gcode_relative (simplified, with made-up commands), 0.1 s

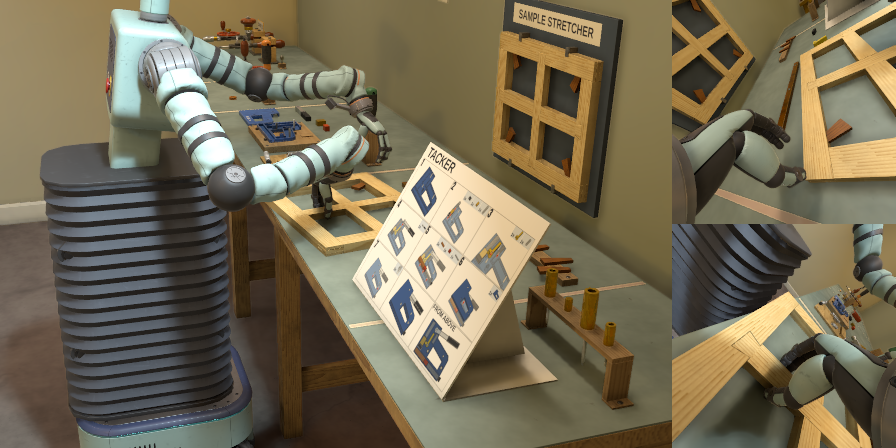R 378 -282 16, 0 -1 -100, -15 99 -1, 27, tips 12 19 105, 17 58 105, 3 59 105. L 564 -73 66, -14 -10 -98, -62 79 1, 39, tips 12 -14 104, 18 -65 105, 3 -65 105. Base. Camera -104 -1967 693, 27 89 -37, 96 -29 0

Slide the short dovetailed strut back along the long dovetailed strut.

T1 G91 G1 X-1.8 Y6.2 Z-0.1 A-0.2 B0.0 C-0.6 S12.0
T2 G91 G1 X0.0 Y0.0 Z0.0 A0.0 B0.0 C0.0 S38.6
